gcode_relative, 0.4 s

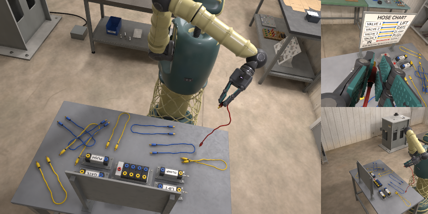R 644 81 552, 65 -51 -56, -61 -79 0, 13. Base. Camera 1301 -244 1299, -61 5 -79, -6 99 11

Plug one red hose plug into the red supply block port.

G91 G1 X0.0 Y0.0 Z0.0 A0.0 B0.0 C0.0 S7.4
